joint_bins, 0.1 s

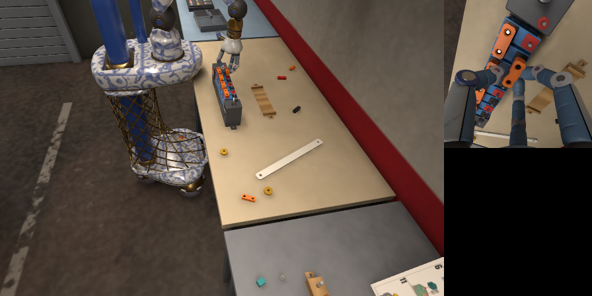R joints 20 13 -14 130 0 42 -33, 319 -183 984, -9 -1 -100, 100 -1 -9, 13, tips 0 -21 147, 11 6 144, -9 6 145. Torso joints 586. Base. Camera 72 -1174 1607, 15 64 -75, 98 -19 3

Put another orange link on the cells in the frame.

128 130 128 128 129 125 128 0 128 128 128 130 128 129 128 128 128 128 128 128 128
